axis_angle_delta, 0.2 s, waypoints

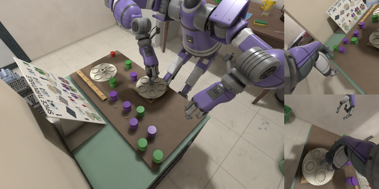R 453 60 143, 0 -1 -100, 41 91 -1, 52, tips 15 13 125, 23 80 125, 6 81 125, -10 40 66. L 526 360 204, 0 0 -100, -92 38 0, 49, tips 15 -14 124, 24 -79 125, 6 -79 125, -10 -40 66. Base. Camera 845 431 652, -41 -47 -79, -73 68 -3

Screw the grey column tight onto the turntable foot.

right position: 0.2 0.0 0.0; rotation: 0.02 0.02 1.00 20.5; thumb: 0.0 0.0 0.0; index: 0.0 0.0 0.0; middle: 0.0 0.0 0.0; ring: 0.0 0.0 0.0
left position: 0.0 0.0 0.0; gripper: 4.9; thumb: 0.0 0.0 0.0; index: 0.0 0.0 0.0; middle: 0.0 0.0 0.0; ring: 0.0 0.0 0.0
base: 0.0 0.0 0.0
